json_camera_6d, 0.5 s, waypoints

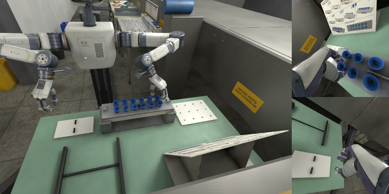R -464 46 713, -5 75 66, -15 65 -75, 26, tips 15 27 125, 24 67 125, 6 68 125, -10 40 66, -21 39 60. L 66 2 842, -5 75 66, -90 -32 30, 28, tips 15 -26 124, 24 -68 125, 6 -69 125, -10 -43 56, -22 -42 51. Base. Camera 690, 5 -76 -65
{"right": {"position": [-0.464, 0.046, 0.713], "rotation": [0.987, 0.136, -0.083, -0.152, 0.649, -0.745], "gripper": 0.026, "thumb": [0.015, 0.027, 0.125], "index": [0.024, 0.067, 0.125], "middle": [0.006, 0.068, 0.125], "ring": [-0.010, 0.040, 0.066], "little": [-0.021, 0.039, 0.060]}, "left": {"position": [0.066, 0.002, 0.842], "rotation": [-0.436, 0.573, -0.694, -0.898, -0.322, 0.299], "gripper": 0.028, "thumb": [0.015, -0.026, 0.124], "index": [0.024, -0.068, 0.125], "middle": [0.006, -0.069, 0.125], "ring": [-0.010, -0.043, 0.056], "little": [-0.022, -0.042, 0.051]}, "base": [0.000, 0.000, 0.000]}

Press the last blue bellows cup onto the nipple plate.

{"right": {"position": [-0.464, 0.045, 0.713], "rotation": [0.987, 0.136, -0.083, -0.152, 0.649, -0.745], "gripper": 0.026, "thumb": [0.015, 0.026, 0.124], "index": [0.024, 0.067, 0.125], "middle": [0.006, 0.068, 0.125], "ring": [-0.010, 0.041, 0.065], "little": [-0.021, 0.040, 0.060]}, "left": {"position": [0.070, -0.010, 0.834], "rotation": [-0.444, 0.570, -0.691, -0.894, -0.327, 0.305], "gripper": 0.044, "thumb": [0.015, -0.014, 0.124], "index": [0.024, -0.080, 0.125], "middle": [0.006, -0.080, 0.125], "ring": [-0.010, -0.041, 0.061], "little": [-0.021, -0.038, 0.058]}, "base": [0.000, 0.000, 0.000]}
